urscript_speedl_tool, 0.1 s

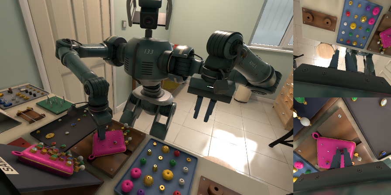R -150 405 429, 0 100 0, -62 0 78, 11. L 187 240 362, -1 100 1, -89 -1 46, 20. Base. Camera 451, 3 46 89, 100 -7 0

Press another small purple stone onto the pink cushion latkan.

speedl(in_tool([0.001, 0.001, 0.008, 0.00, 0.00, 0.00]), a=5) # right
rq_move(255) # right
speedl(in_tool([0.000, 0.000, 0.000, 0.00, 0.00, 0.00]), a=5) # left
rq_move(209) # left
set_base([0.000, 0.000, 0.00])
